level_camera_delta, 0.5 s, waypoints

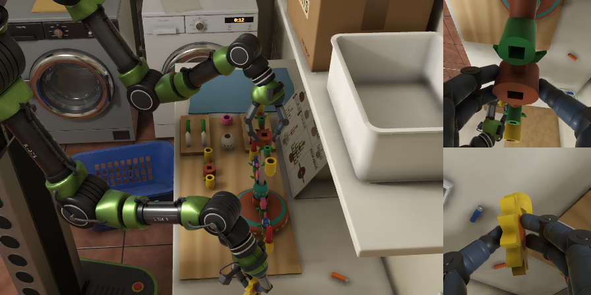R 72 1062 722, 11 99 11, -71 0 71, 11, tips 0 -16 146, 12 11 146, -12 14 145. L 113 909 1085, -6 88 -47, 100 8 1, 31, tips 0 24 145, 12 -24 146, -12 -24 146. Base. Camera 1233, 0 66 75, 100 0 0

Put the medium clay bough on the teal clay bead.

R500499500500500500489t500519492i500485493m500482492 L500582499499500499485t500480493i500516495m500516495 B500500500
